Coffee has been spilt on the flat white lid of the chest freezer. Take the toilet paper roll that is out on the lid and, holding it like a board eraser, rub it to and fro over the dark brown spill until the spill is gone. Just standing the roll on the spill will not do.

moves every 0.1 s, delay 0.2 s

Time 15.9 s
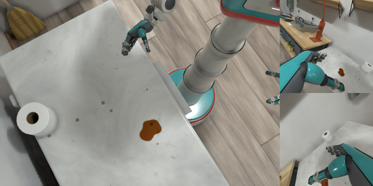C577 R498685324498513401409540507063t510492581i514569582m503570583r492570580l481569568e531637390 L589682296405531504499486599063t510508581i514431582m503430583r492430580l481431568e646638347

hold
R494502497503499502500
R486504493507498505500
R478506489509498508500
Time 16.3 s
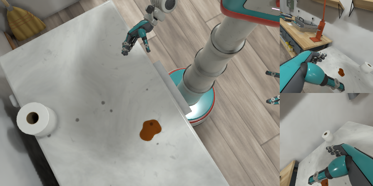C577 R496685323498516401408538508063t510492581i514569582m503570583r492570580l481569568e530638389 L589682296405531504499486599063t510508581i514431582m503430583r492430580l481431568e646638347

R474508486511497510500
R473509485513497511500
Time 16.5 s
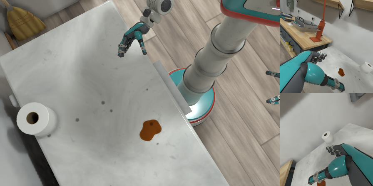C577 R493687321499521402406533508063t510492581i514569582m503570583r492570580l481569568e530640387 L589682296405531504499486599063t510508581i514431582m503430583r492430580l481431568e646638347

R473509486513497511500
R473509486513497511500
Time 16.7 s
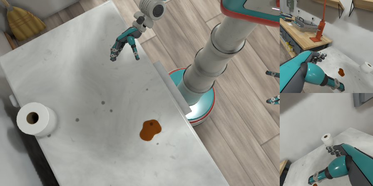C577 R487689318499530405403524509063t510492581i514569582m503570583r492570580l481569568e529643383 L589682296405531504499486599063t510508581i514431582m503430583r492430580l481431568e645638347

R472509486513497511500
R473510486513497511500
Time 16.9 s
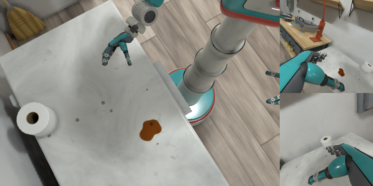C577 R481691315498539408402516508063t510492581i514569582m503570583r492570580l481569568e527646378 L589682296405531504499486599063t510508581i514431582m503430583r492430580l481431568e645638347

R473510486513497511500
R474509486513497510500
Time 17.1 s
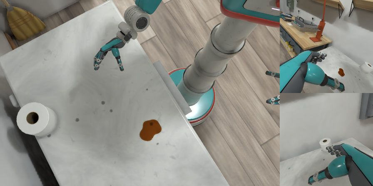C577 R475693312497547412400507507063t510492581i514569582m503570583r492570580l481569568e525648373 L589682296405531504499486599063t510508581i514431582m503430583r492430580l481431568e646638347

R475509487512497510500
R478508488511497509500
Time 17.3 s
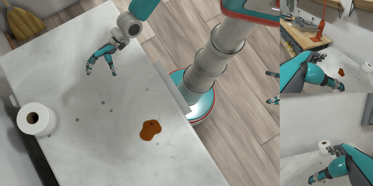C577 R469696309495555417400498505063t510492581i514569582m503570583r492570580l481569568e521649367 L589682296405531504499486599063t510508581i514431582m503430583r492430580l481431568e646638347

R481507490509498508500
R488504494506499505500
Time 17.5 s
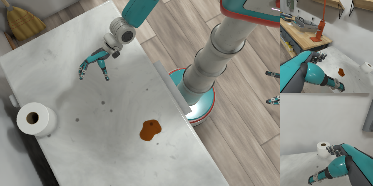C577 R464698306493562422400491502063t510492581i514569582m503570583r492570580l481569568e517649362 L589682296405531504499486599063t510508581i514431582m503430583r492430580l481431568e645638347

R495501499
R500500501
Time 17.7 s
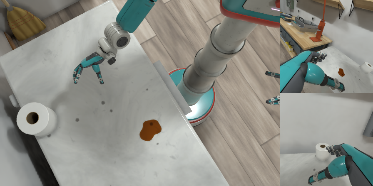C577 R461699304491565425401487501063t510492581i514569582m503570583r492570580l481569568e514648359 L589682296405531504499486599063t510508581i514431582m503430583r492430580l481431568e645638347

hold
hold
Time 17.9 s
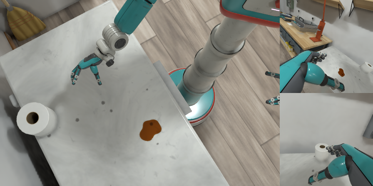C577 R461699304491565425401487501063t510492581i514569582m503570583r492570580l481569568e514648358 L589682296405531504499486599063t510508581i514431582m503430583r492430580l481431568e646637347

hold
hold
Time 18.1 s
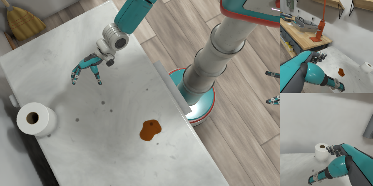C577 R461699304491565425401487501063t510492581i514569582m503570583r492570580l481569568e514648358 L589682296405531504499486599063t510508581i514431582m503430583r492430580l481431568e645638347

R501499501
R501499502
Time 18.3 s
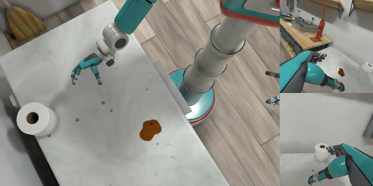C577 R461699304491565425401487501063t510492581i514569582m503570583r492570580l481569568e514648358 L589682296405531504499486599063t510508581i514431582m503430583r492430580l481431568e646638347

hold
hold
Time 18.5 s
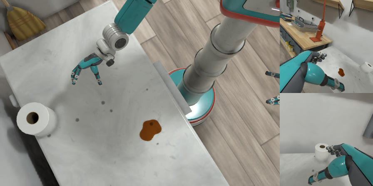C577 R461699305491565425401487501063t510492581i514569582m503570583r492570580l481569568e514648358 L589682296405531504499486599063t510508581i514431582m503430583r492430580l481431568e646638347

hold
hold
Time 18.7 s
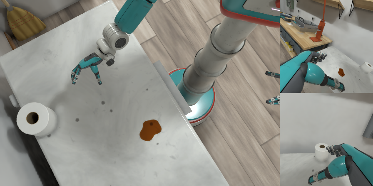C577 R461699305491565425401487501063t510492581i514569582m503570583r492570580l481569568e514648359 L589682296405531504499486599063t510508581i514431582m503430583r492430580l481431568e646638347

L500501501
Re503504502 L500503501e501502498
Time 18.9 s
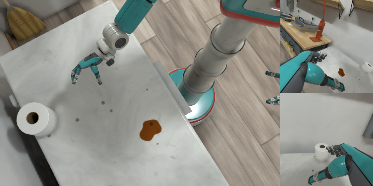C577 R461699305491565425401487501063t510492581i514569582m503570583r492570580l481569568e514648359 L589682296405531504499486599063t510508581i514431582m503430583r492430580l481431568e646638347

R501499500e505507503 L501504501e503504497
Re507510503 L501505501e503505498
